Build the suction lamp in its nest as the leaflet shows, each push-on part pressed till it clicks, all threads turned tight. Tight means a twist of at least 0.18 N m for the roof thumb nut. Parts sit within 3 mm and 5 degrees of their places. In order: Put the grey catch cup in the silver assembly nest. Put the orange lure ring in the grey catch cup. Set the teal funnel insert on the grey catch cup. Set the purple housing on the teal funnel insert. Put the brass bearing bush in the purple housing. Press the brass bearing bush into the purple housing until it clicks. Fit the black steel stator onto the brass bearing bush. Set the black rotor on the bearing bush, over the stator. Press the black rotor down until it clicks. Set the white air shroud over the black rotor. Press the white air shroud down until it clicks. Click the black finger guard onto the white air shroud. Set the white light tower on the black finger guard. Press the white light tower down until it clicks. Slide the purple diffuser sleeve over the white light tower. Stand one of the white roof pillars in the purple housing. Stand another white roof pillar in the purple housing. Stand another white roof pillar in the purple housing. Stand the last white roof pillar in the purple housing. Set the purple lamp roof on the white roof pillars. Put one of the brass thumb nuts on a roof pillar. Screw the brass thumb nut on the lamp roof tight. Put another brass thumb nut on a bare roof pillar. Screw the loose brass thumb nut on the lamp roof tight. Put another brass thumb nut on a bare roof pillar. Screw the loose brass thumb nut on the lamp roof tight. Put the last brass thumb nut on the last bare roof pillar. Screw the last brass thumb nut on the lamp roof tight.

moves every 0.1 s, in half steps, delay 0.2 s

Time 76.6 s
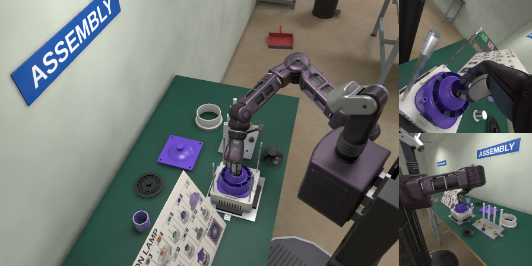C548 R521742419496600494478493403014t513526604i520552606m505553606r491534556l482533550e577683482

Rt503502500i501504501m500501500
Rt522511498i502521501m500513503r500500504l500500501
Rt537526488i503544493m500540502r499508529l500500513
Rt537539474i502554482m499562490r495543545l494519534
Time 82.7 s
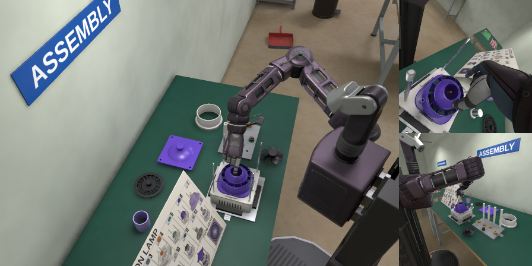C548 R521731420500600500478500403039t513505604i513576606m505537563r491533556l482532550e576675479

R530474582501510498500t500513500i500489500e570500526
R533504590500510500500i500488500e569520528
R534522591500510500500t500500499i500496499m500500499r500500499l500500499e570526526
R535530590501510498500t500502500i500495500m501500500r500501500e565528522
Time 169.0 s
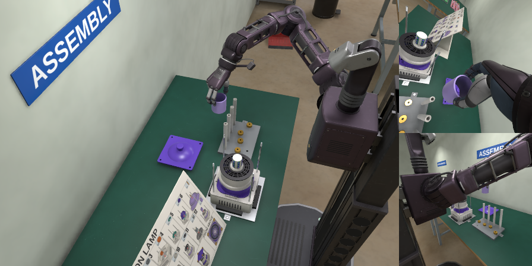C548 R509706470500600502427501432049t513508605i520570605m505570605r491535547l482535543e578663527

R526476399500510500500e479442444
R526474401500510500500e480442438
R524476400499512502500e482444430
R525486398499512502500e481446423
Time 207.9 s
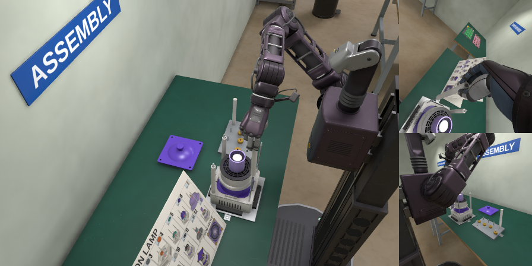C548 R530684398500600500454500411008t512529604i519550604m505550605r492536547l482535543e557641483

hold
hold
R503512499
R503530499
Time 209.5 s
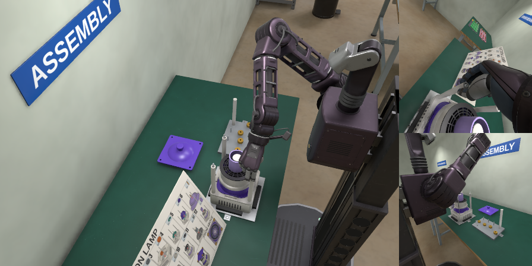C548 R531724398500600500454500411008t513529604i519550604m505550605r492536547l482535543e550646477

R500508500t500497500i500503500m500503500
Rt500495500i500505500m500505500
Rt500487500i500512501m500511500r500499503l500499503
R501500498t500490500i500509501m500509500
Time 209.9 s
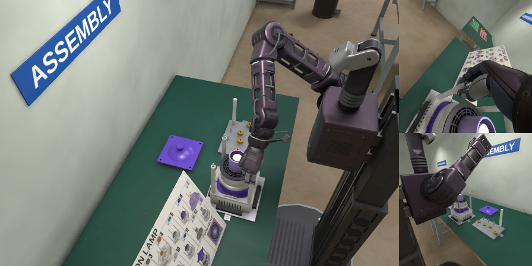C548 R532726398500600500454500411013t513527604i520553604m505552605r492536547l482535543e548649477

Rt500494500i500504501r500498506l501498505
Rr500499503l500499502
Rl500500501
R501498498r500500502l500500501
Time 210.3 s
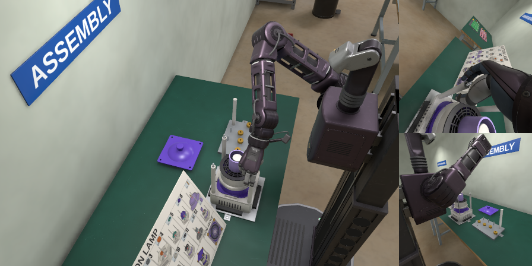C548 R532727398500600500454500411032t512517604i520562605m505562605r492534551l482533547e548649477

R501484498
R501466498t500501500i500499500r500500503l501499503
R500442500m501499501l500500501
R499428511l500500501
R500440545m500499500l500500501
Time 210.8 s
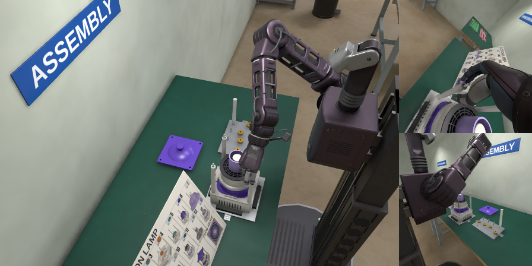C548 R531723398500600500454500411032t512517605i520561606m505562605r492534554l482533548e550647477

R497468581
R496490601
R497504604e535530599
R497510604e542534595
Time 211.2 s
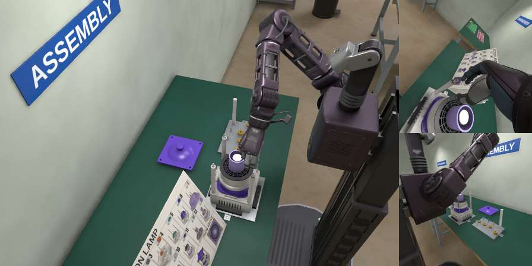C548 R531711407500600500454500411030t512518605i520560606m505561605r492534555l482533550e555645490

R496512601
R495512603
R496510601
R496510601
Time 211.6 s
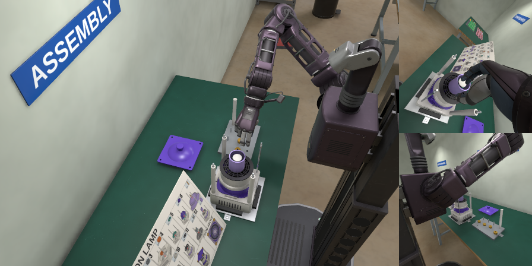C548 R530713430500600499454499411030t512518605i520560606m505561605r492534555l482533550e564654512

R496512601e564546559
R496512601
R496510601
R494510600
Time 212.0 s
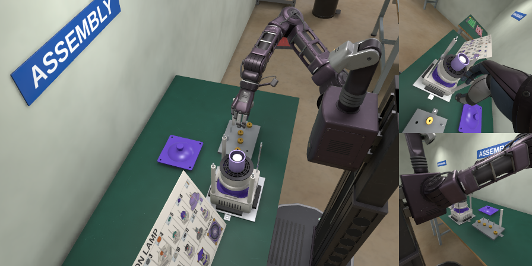C548 R530715453500600499454499411030t512518605i520560606m505561605r492534555l482533550e578665528

R493510602
R495510603e552530522
R496512601e548520515
R497518599
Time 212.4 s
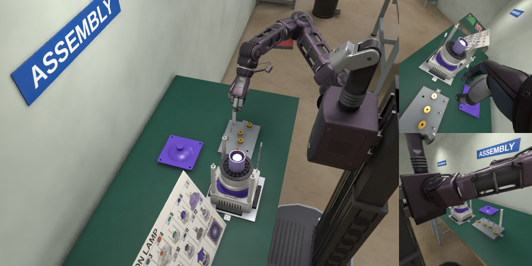C548 R529718476500600499454499411030t512518605i520560606m505561605r492534555l482533550e591675536

R496526597
R495542585
R496556565
R497554537
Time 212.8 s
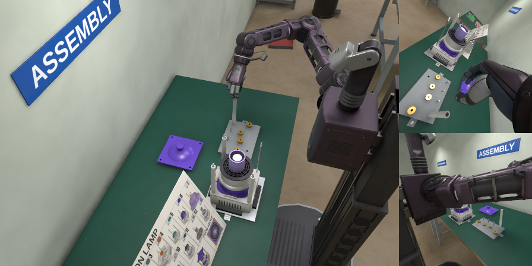C548 R528722498500600499454499411030t512518605i520560606m505561605r492534555l482533550e600681539

R500540513
R500520500
hold
hold
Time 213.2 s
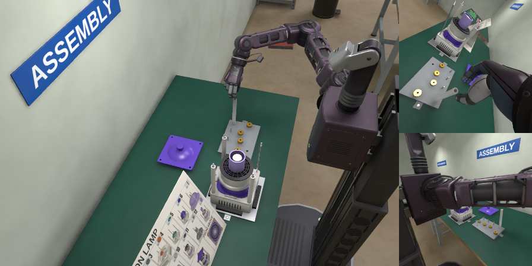C548 R528733508500600499454499411030t512518605i520560606m505561605r492534555l482533550e601686540

hold
R501500498
hold
R499510497
R499520497
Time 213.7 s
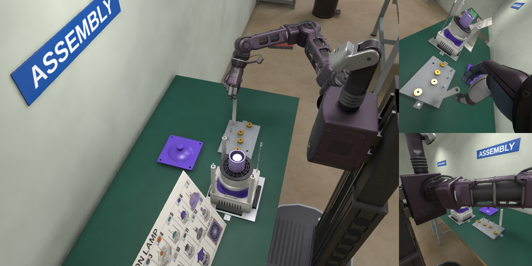C548 R528734508500600500454500411030t512518605i520560606m505561605r492534555l482533550e601686540

R499528497
R502532496
R502528496
R501522498e500498500
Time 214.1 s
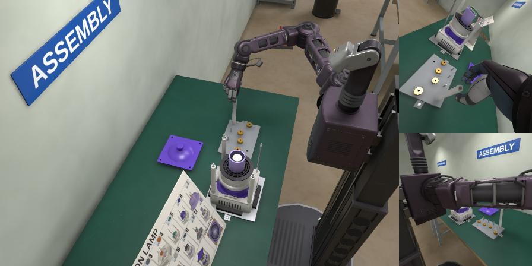C548 R528738508500600500454500411030t512518605i520560606m505561605r492534555l482533550e601687540

R499512497e500496500
hold
hold
Rt500506500i500493500m500495500
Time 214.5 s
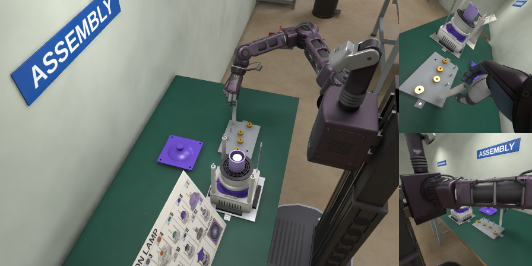C548 R528743508500600500454500411030t512518605i520560606m505561605r492534555l482533550e600688540

Rt500512500i500488500m500488500
Rt500512500i500491500m500488500
Rt500504500i500493500m500495500
Ri500498499
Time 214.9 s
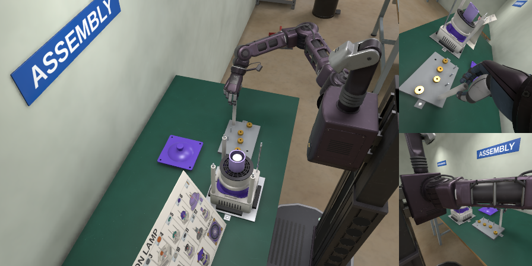C548 R528743508500600500454500411015t512525605i520552606m505553605r492534555l482533550e600688540

Rt501506498i500496499m500498499l501500499
Rt502512496i499495498m500495498r500500497l501500498
Rt501508498i499497499m500497499
Rt501508497i499496498m500497498l500500498
